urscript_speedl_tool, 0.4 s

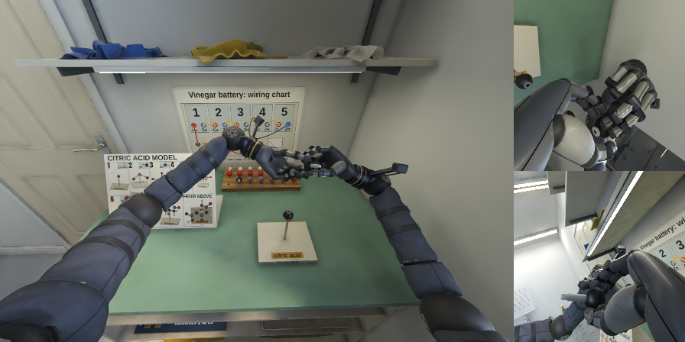R 144 252 387, -92 1 -39, -32 -60 74, 25, tips 15 25 124, 24 66 126, 6 65 125, -10 43 57, -22 42 51. L 131 253 389, 75 -24 -61, -45 -87 -21, 41, tips 15 -19 124, 24 -75 126, 6 -75 126, -10 -40 63, -22 -40 57. Base. Head 14 35. Camera 590, 0 58 82, 100 0 0

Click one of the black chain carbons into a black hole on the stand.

speedl(in_tool([0.000, 0.000, 0.000, 0.00, 0.00, 0.00]), a=5) # right
rq_move(228) # right
set_thumb([0.000, 0.000, 0.000]) # right
set_index([0.000, 0.000, 0.000]) # right
set_middle([0.000, 0.000, 0.000]) # right
set_ring([0.000, 0.003, -0.003]) # right
set_little([0.000, 0.000, 0.000]) # right
speedl(in_tool([-0.001, 0.000, -0.071, 0.00, 0.00, 0.00]), a=5) # left
rq_move(146) # left
set_thumb([0.000, 0.000, 0.000]) # left
set_index([0.000, 0.000, 0.000]) # left
set_middle([0.000, 0.000, 0.000]) # left
set_ring([0.000, 0.000, 0.005]) # left
set_little([0.000, 0.000, 0.000]) # left
set_base([0.000, 0.000, 0.000])
set_head([0.00, 0.00])
